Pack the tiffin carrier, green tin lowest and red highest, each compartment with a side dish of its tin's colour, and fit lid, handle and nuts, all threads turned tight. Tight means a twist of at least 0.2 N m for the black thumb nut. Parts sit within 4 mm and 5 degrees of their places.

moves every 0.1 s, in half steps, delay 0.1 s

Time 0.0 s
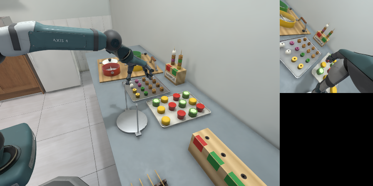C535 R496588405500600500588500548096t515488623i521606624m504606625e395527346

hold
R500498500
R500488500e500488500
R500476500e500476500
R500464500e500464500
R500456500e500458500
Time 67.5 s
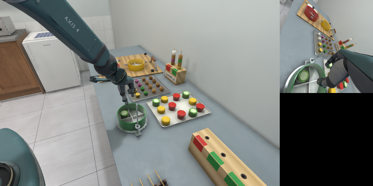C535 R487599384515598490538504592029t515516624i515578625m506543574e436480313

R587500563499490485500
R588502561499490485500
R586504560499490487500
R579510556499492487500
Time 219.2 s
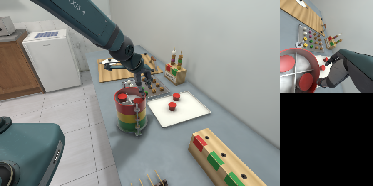C535 R506585381517598489548501588030t515515624i515578625m506543574e437478307

R585498568510524512500
R585500568510524512500
R586500567510524512500
R586504567510524512500
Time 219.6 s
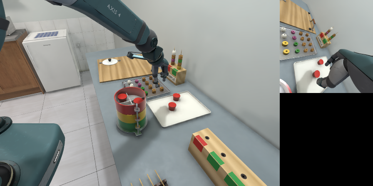C535 R524585395505600493563502578030t515515624i515578625m506543574e449488318

R582514565508524512500
R579528562508522512500
R572548557509520510500
R561568549508518507500
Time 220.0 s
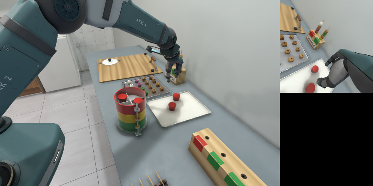C535 R540589408495600498575505566030t515515624i515578625m506543574e462503329

R545586534507512505500
R530594522504508501500
R517588513504504501500
R510572508
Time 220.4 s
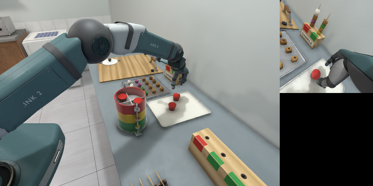C535 R548607415491600502580506560030t515515624i515578625m506543574e471522336

R503550503
R500530500
R500514500500500500500
hold
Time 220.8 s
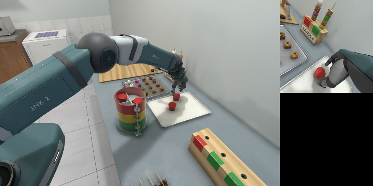C535 R549616416491600503580506560030t515515624i515578625m506543574e473530338

hold
hold
R499506497
R501514498
R500522500
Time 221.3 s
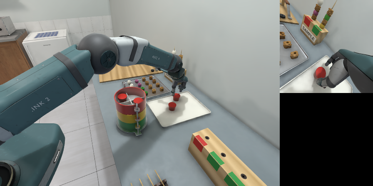C535 R549617416491600503580506560030t515515624i515578625m506543574e473531338

R500522500
R500520500
R500516500
hold
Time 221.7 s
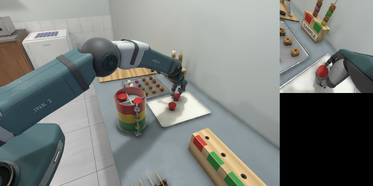C535 R549621416491600502580506560030t515515624i515578625m506543574e474533339

R500502500
Rt500505500i500495500
hold
Rt500505500
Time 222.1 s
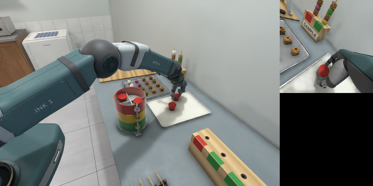C535 R549622416491600503580506560029t515516625i515577625m506543574e474534339

Rt500505500i500496500
Rt500499500i500501500
Rt500502500i500498500m500500499
Rm500500497
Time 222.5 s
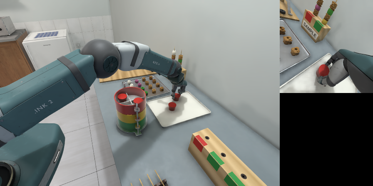C535 R549622416491600503580506560024t515520625i515574625m506543574e474534339

Rt500504499i500496499
Rm500500497
Ri500497500m500500498
Rm500500498
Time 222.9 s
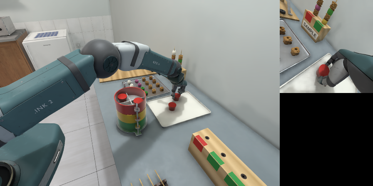C535 R549622416491600503580506560022t515521624i515573625m506543571e474534339

R500496500
R500482500
R500462500
R501430498
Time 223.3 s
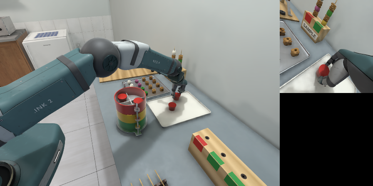C535 R549620416491600503580506560022t515521624i515573625m506543569e474533339

R499404497
R498388493500502500500
R497388486
R498390471500502500500
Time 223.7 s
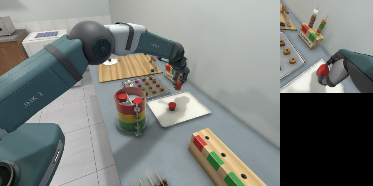C535 R549600415491600503580506559022t515521624i515573625m506543569e471523336

R495394457500504500500
R493404440500506500500
R490416424499508502500
R489434410499510502500
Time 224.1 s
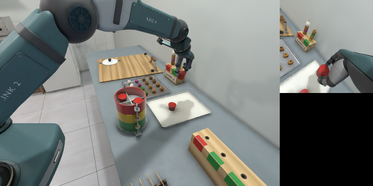C535 R548579405492600504582505556022t515521624i515573625m506543569e466508329

R489450400499512502500
R488468391499512502500
R489480387500514500500
R488492384500514500500
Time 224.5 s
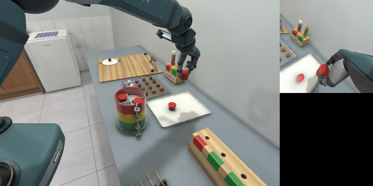C535 R545570384491600504587505549022t515521624i515573625m506543569e459493316

R488496384499516502500
R488500384499516502500
R489500382497516501500
R489500382497518501500
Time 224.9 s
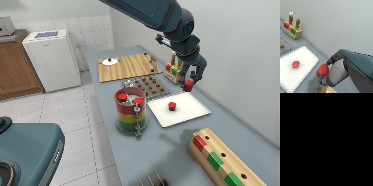C535 R542569361492600506592505539022t515521624i515573625m506543569e451483305

R489500382499520502500
R489500382500520500500
R487500382498520499500
R489498382497522501500
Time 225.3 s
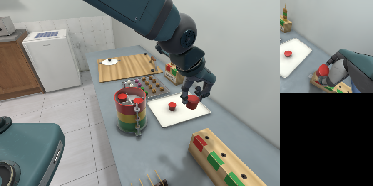C535 R539569337493600507597505525022t515521624i515573625m506543569e443478295

R490500385499522502500
R492500397500520500500
R492500414498516499500
R494498436497512501500
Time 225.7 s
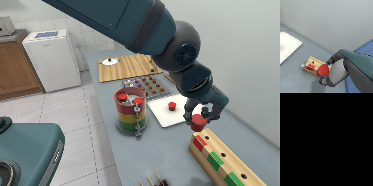C535 R536569316494600508599505511022t515521624i515573625m506543569e436475288

R498500459499508502500
R500500478
hold
hold
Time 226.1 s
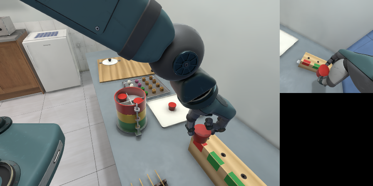C535 R536569309494600508600506506022t515521624i515573625m506543569e434474286

hold
hold
B500500503
B500500508
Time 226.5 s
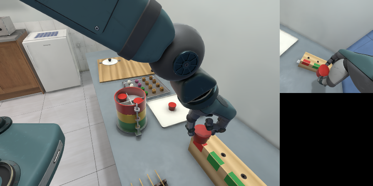C535 R536569309494600507600506506022t515521624i515573625m506543569e434474286

B500500514
B500500520
B500500526
R499500502 B500500532
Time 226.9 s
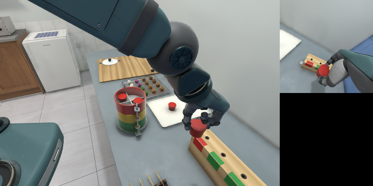C535 R534569315493600507599506510022t515521624i515573625m506543569e433474288

B500500537
B500500542
B500500547
B500500552
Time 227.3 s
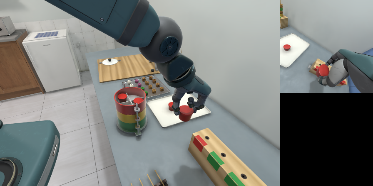C535 R530569330493600506598506521022t515521624i515573625m506543569e433474291

B500500557
B500500562
B500500566
R499500502 B500500570
